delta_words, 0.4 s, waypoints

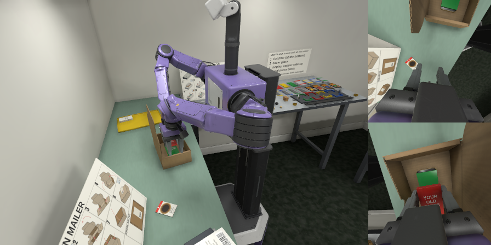R -121 669 914, 2 100 -7, -95 0 -31, 57. L -78 544 685, -3 100 -1, 94 3 33, 40. Base. Camera 1555, -4 51 86, 100 7 0

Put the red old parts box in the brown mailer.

R right 2 down 52 near 5 ccw 1 close 2 L away 1 B500500500
